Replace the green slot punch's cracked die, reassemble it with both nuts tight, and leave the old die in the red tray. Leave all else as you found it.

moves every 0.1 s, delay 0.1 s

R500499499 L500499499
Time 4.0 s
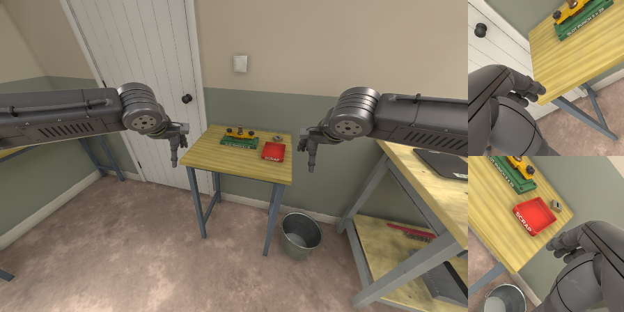C536 R553574345500600500505500600080t513490603i518589604m503590605r489590602l476588586e610529271 L460574351500600500495500400081t513510603i518411604m503410605r489410602l476412586e396528283

Lm500501500
Li498500500m500516499r500509501l500502501
Li497500500m500537488r500536496l502520506
Li496500500m501548468r502554473l505545497
Li497500500m502537463r502546457l506552474
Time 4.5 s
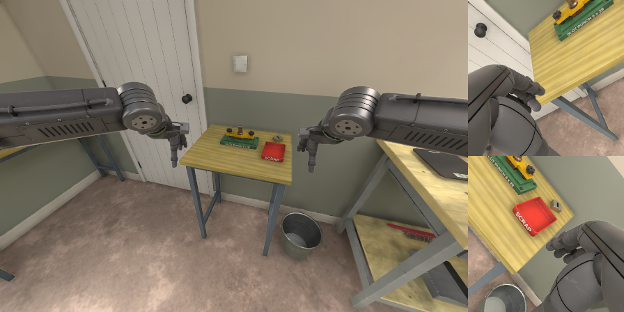C536 R553574345500600500505500600080t513490603i518589604m503590605r489590602l476588586e610529271 L460573351500600500495500400070t513510603i515411604m504446594r489444598l478432591e396528283

Li498500500m502518472r502522461l504535460
Lr501504479
Lm500502494l500501486
Lm500500496r500500498l501500498
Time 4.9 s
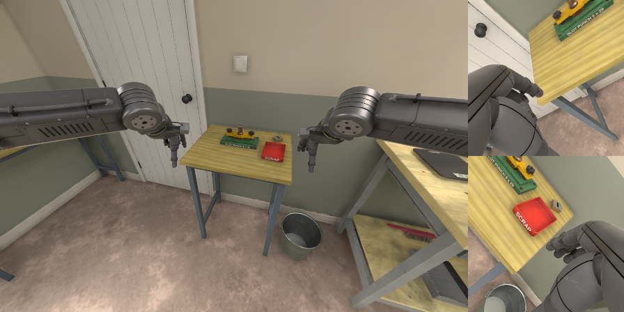C536 R553574345500600500505500600080t513490603i518589604m503590605r489590602l476588586e610529271 L460574351500600500495500400061t513511603i513411604m505464566r492467559l482468552e396528283

Rm500499500 Lr500500496l500500498
Ri498500500m500484499r500491501l500498501 Lm500499498r500499497
Ri496500500m500463488r500464495l502480506 Lr500500498
Ri496500500m501452468r502446473l505455497 Lr500500499
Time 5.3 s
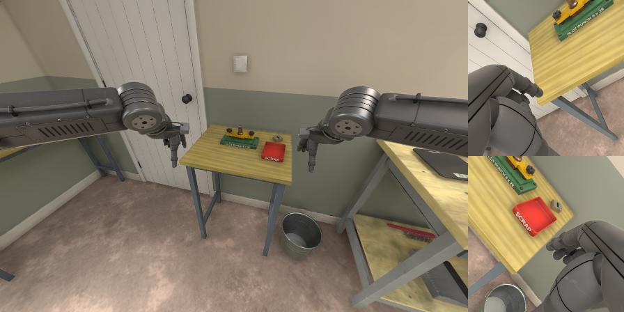C536 R553574345500600500505500600079t513490603i516589604m503573604r489578603l477583588e610529271 L460574351500600500495500400061t513511603i513411604m505463563r492466556l482468551e396528283

Ri497500500m502463463r502455456l506448474
Rm502482472l504465460
hold
Rm500498494l500499486
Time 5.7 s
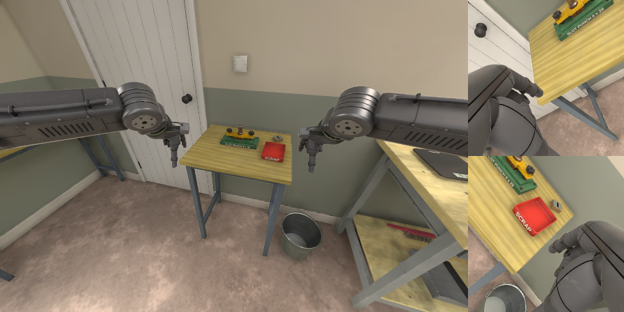C536 R553574345500600500505500600060t513489603i513589604m505536567r491533560l482532555e610529271 L460574351500600500495500400061t513511603i513411604m505463562r492466555l482468550e396528283

Rm500500496r500500498l501500498
R500498499r500500498l501500498 L500498499
R500494499m500501498e499494501 L500494499e501494501
R500487499r500500498e499487501 L500487499e501487501
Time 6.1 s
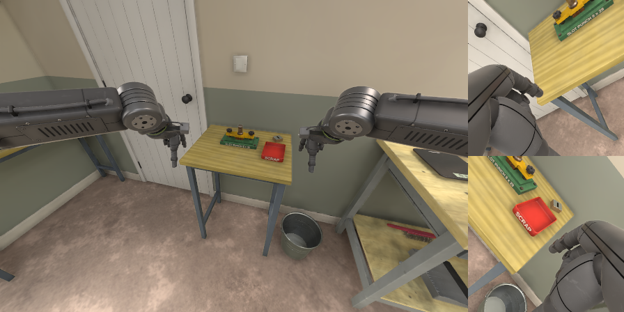C536 R553574345500600500505500600061t513489603i513589604m505537563r491533558l483532551e610529271 L460573351500600500495500400061t513511603i513411604m505463562r492466555l482468550e396527283

R500479499l500500499e499480501 L500479499e501480501
R500472498e499476501 L500472498e501476501
R500467499r500500499e499473501 L500467499e501473500
R500468499e499472501 L500468499e501473501
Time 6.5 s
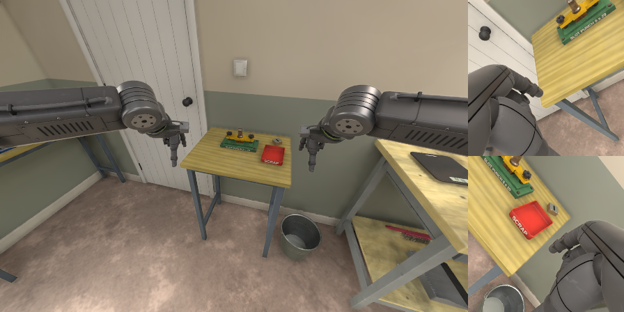C536 R554573345500600500505500600061t513489603i513589604m505537562r491533557l482532550e610529271 L460572351500600500495500400061t513511603i513411604m505463562r492466555l482468550e396527283

R500470499e499472501 L500470499e501472501
R499472499r500501499e499472501 L500472499e501472501
R500472499e499473501 L500472499e501472501
R500473499e499473501 L500473499e500473501
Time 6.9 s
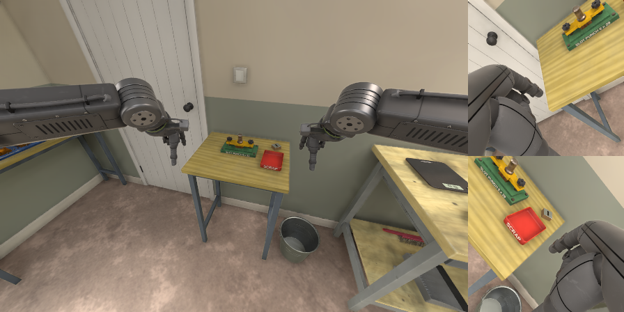C536 R553572345500600500505500600061t513489603i513589604m505537562r492534556l482532550e609529271 L460572351500600500495500400061t513511603i513411604m505463562r492466555l482468550e397527283

R500472499e500473501 L500472499e500473501
R500472499e499472501 L500472498e500473501
R500471499e499473501 L500471498e500473501
R500473498e499473501 L500473498e501473501
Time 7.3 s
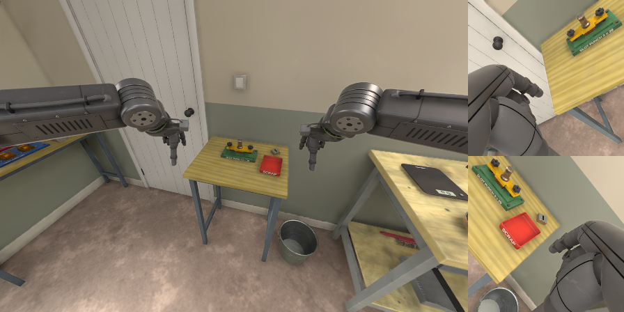C536 R554573345500600500505500600061t513489603i513589604m505537562r492534555l482532550e609529271 L460572351500600500495500400061t513511603i513411604m505463562r492466555l482468550e396527283

R500472498e499474501 L500472499e501473501
R500473499e499474501 L500473499e501474501
R500474499e499475502 L500474499e501475501
R499475499e499475502 L500475499e501475501
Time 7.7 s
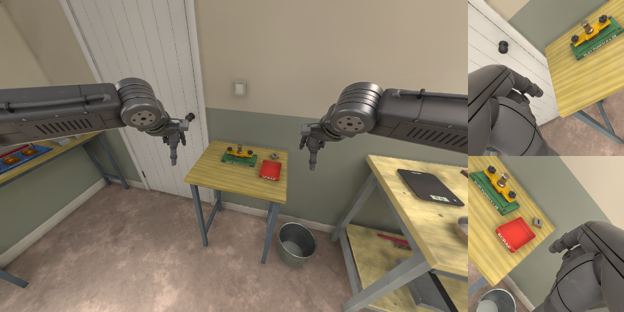C536 R554572345500600500505500600061t513489603i513589604m505537562r492534555l482532550e609529271 L460572351500600500495500400061t513511603i513411604m505463562r492466555l482468550e397527283

R499475499e499475502 L500475499e501475501
R500476499e499475502 L500476499e500475501
R500479499e500476502 L500480499e500476502
R500486498e500483502 L499486499e500483502
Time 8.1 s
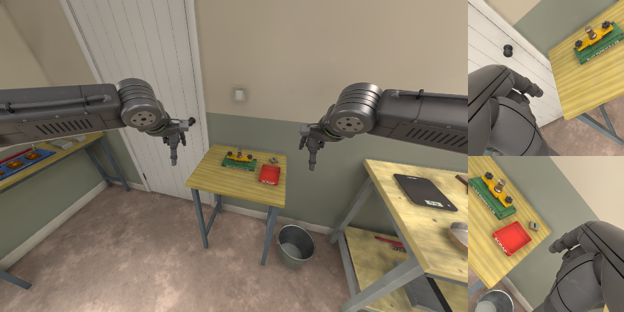C536 R553573345500600500505500600061t513489603i513589604m505537562r492534555l482532550e610529271 L460572351500600500495500400061t513511603i513411604m505463562r492466555l482468550e397527283

hold
hold
hold
hold
B501501500
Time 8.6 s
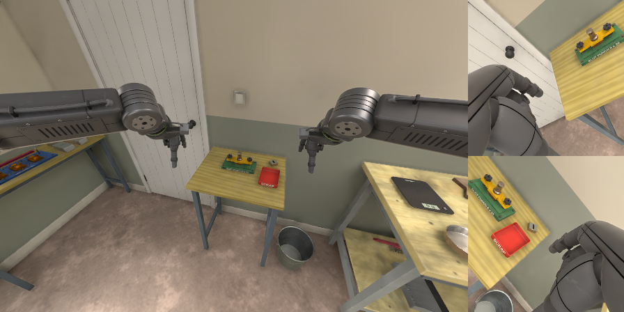C536 R553575345500600500505500600061t513489603i513589604m505537562r492534555l482532550e610529271 L460574351500600500495500400061t513511603i513411604m505463562r492466555l482468550e396528283

B506502498
B513505496
B520508494
R499501503 B526511492
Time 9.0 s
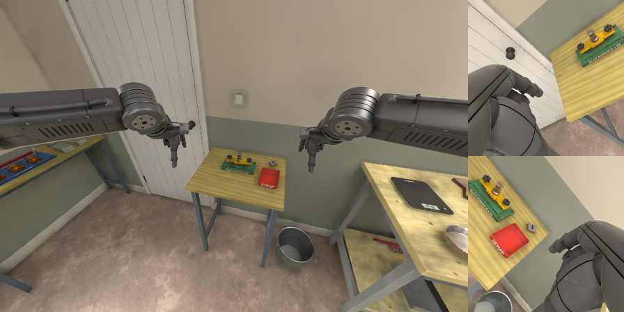C536 R553574346500600500505500600061t513489603i513589604m505537562r492534555l482532550e609530274 L460573351500600500495500400061t513511603i513411604m505463562r492466555l482468550e396528286

L499501501 B532512490
B538515489
B543517488
B547518486
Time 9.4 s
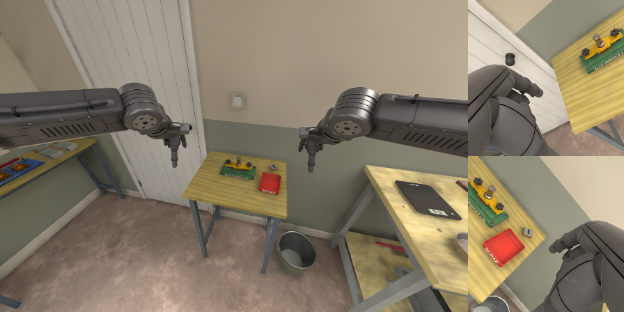C536 R553574346500600500505500600061t513489603i513589604m505537562r492534555l482532550e609530274 L460574351500600500495500400061t513511603i513411604m505463562r492466555l482468550e396528287

B551519485
B555521484
B557522483
B558523482
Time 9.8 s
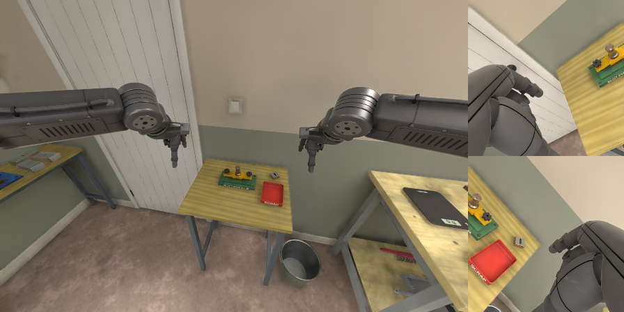C536 R553574345500600500505500600061t513489603i513589604m505537562r492534555l482532550e609529274 L460574351500600500495500400061t513511603i513411604m505463562r492466555l482468550e396528287

B559523482
B560523482
B559522482
B557522483
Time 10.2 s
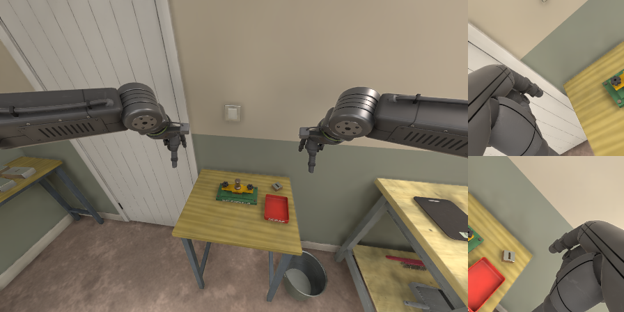C536 R553574345500600500505500600061t513489603i513589604m505537562r492534555l482532550e609529274 L460574351500600500495500400061t513511603i513411604m505463562r492466555l482468550e396528287

B555522484
B552521485
B548519485
B544517487
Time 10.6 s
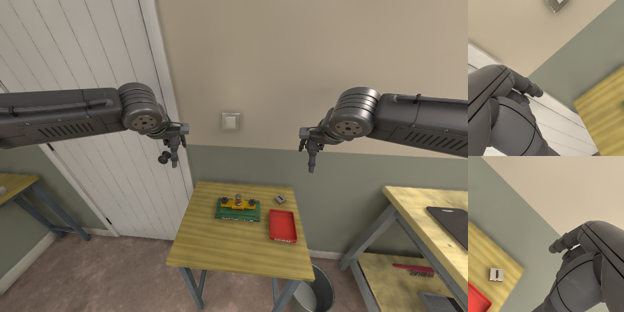C536 R553574345500600500505500600061t513489603i513589604m505537562r492534555l482532550e609529272 L460574350500600500495500400061t513511603i513411604m505463562r492466555l482468550e396528285

B539515489
B533512490
B527510491
B520508494
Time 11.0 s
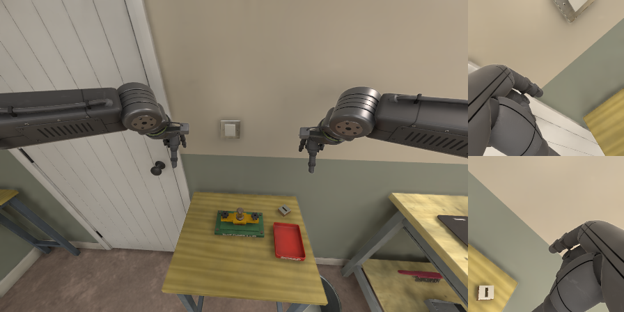C536 R553574345500600500505500600061t513489603i513589604m505537562r492534555l482532550e610529271 L460574350500600500495500400061t513511603i513411604m505463562r492466555l482468550e396527283

B514506496
B507503498
hold
hold
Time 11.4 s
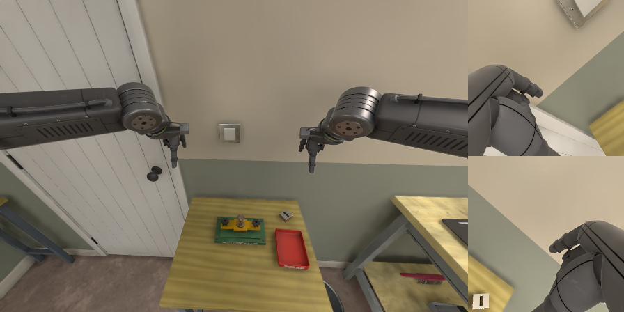C536 R553574345500600500505500600061t513489603i513589604m505537562r492534555l482532550e610529270 L460574350500600500495500400061t513511603i513411604m505463562r492466555l482468550e397527282

hold
hold
hold
L499500500
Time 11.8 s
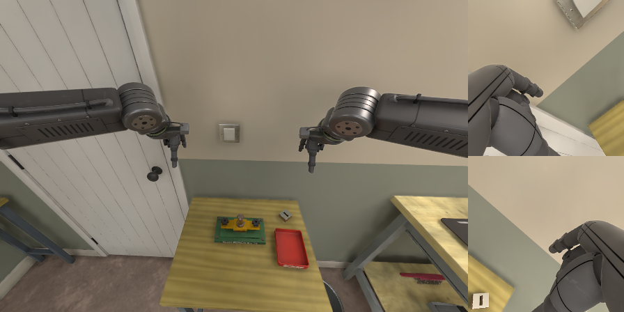C536 R553574345500600500505500600061t513489603i513589604m505537562r492534555l482532550e610529271 L460574351500600500495500400061t513511603i513411604m505463562r492466555l482468550e396528283

hold
hold
hold
hold
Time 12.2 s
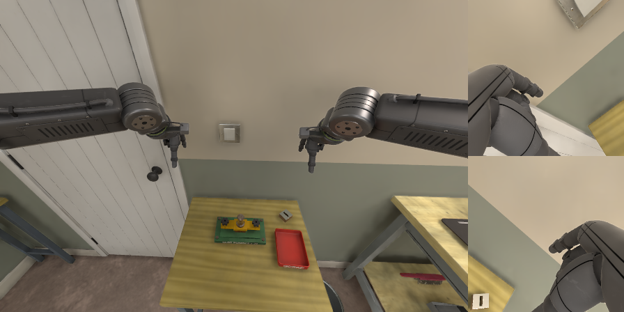C536 R553574345500600500505500600061t513489603i513589604m505537562r492534555l482532550e610529271 L460574351500600500495500400061t513511603i513411604m505463562r492466555l482468550e396528283

hold
R496507499500499500500t500503501i500497501 L504507498500503500500t500497501i500503501
R492516498t500509501i500492501 L508516497500506500500t500491501i500509501
R485530497500497500500t500511501i500489501 L515531496500512500500t500489501i500511501
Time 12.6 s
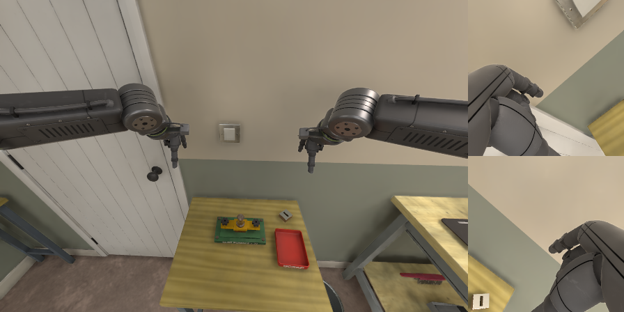C536 R553576345500600500504500600056t513492604i513586605m505537562r492534555l482532550e609530272 L461575350500600500493500400056t513508604i513415605m505463562r492466555l482468550e396528284

R480542497500496500500t500511500i500488500 L521543495500516500500t500489500i500511500
R475552496500495500500t500511500i500488500e489515520 L525553494500520500500t500489500i500512500e505520516
R472558496500495500500t500508500i500497500e487517523 L528558493500522499500t500489500i500506500e507522517
R471560495500495500500t501518499i501482499m500500499r500500499l500501499e484519525 L529560492500523499500t500493500i500506500e510524519
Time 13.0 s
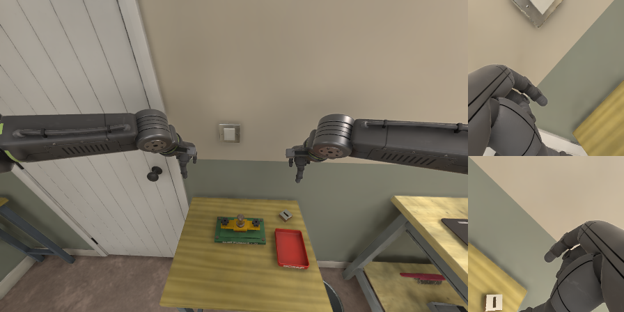C536 R545591345500600500500500600036t513506605i513572605m505537562r492534555l482532550e607534277 L468591349499600500473499404035t513494605i513429605m505463562r492466555l482468550e398534288

R471561494500494501500t500502500i500498500m500499500r501500500l500501500e482523527 L530561492500523499500t500495500i500504500e512527520
R471560495500494501500t500503500i500495500r500499500 L530561492501523499500t501487499i501515499m500500499r500500499l500500499e514529521
R471561495500494501500t499497500i499504500m500500501r500500501 L530562492501523499500t499500500i500502500m500501500r500499500e518529522
R470561495501494500500 L530562492501523500500t500491499i500510499e520532522
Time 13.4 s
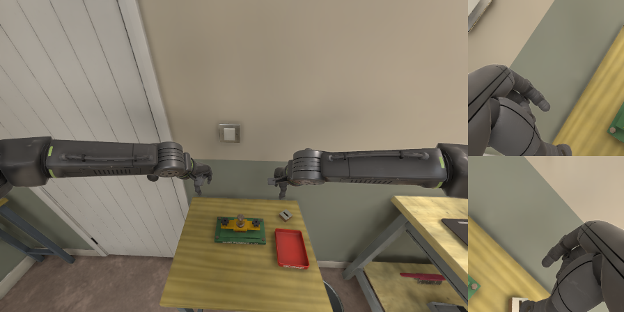C536 R536611344500600499494501600027t513512604i513566605m505536562r492533555l482533550e601542286 L478611347500600500450500414020t513484604i514439605m505463562r492466555l482468550e402543294

R471560495501494500500 L530561493500523500500t499505500i499494500m500500501r500500501l501500500e523533522
R472558495501495500500 L529559493500523500500e524530520
R474554496500495501500 L527555493500521499500e525529518
R479544496500496501500 L522545494501517499500e524523515
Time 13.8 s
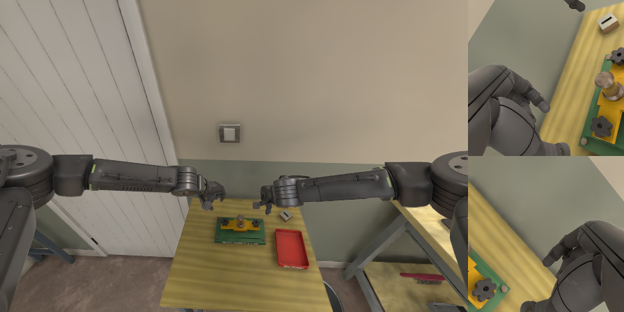C536 R527630342500600500488500599028t513511604i513567605m505537563r492534556l482533550e593553293 L487630345499600499430499429027t512488604i513434605m505463563r492466556l482468550e410552301

R484532497 L516533495501512499500e517517510
R491518497 L509519497501507500500e510512506
R495508498501499500500 Le506505503
hold
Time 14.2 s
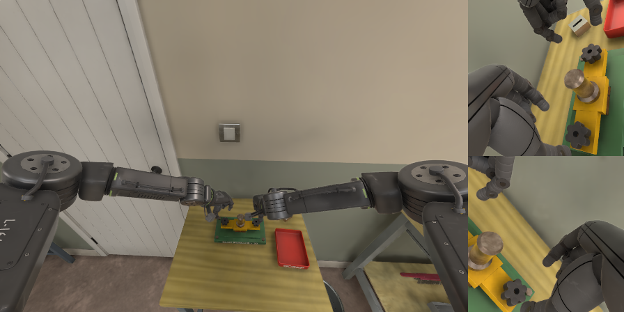C536 R523639342500600500485500599028t513511604i513567605m505537563r492534556l482533550e589558296 L491639344500600500422500437028t512488604i513433605m505463563r492466556l482468550e414557303

hold
hold
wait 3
R501498498 L501498498
hold
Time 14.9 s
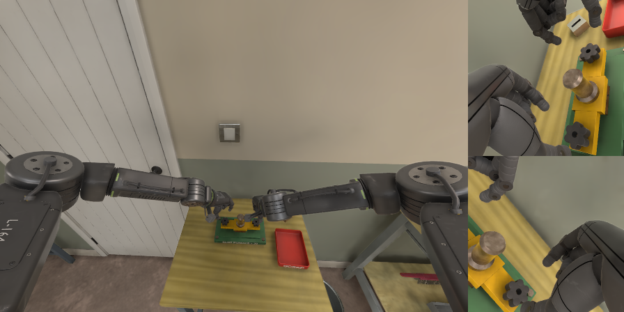C536 R523639342500600500485500599028t513511604i513567605m505537563r492534556l482533550e589558296 L492639344500600500422500437028t512488604i513433605m505463563r492466556l482468550e414557303

hold
L500499498
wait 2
R500504499500503500500t500501500 L500504499500503500500t501499500
R500509499500505500500t500506500i500495500m500500499r500500499l500500499 L500509499500506500500i500501500
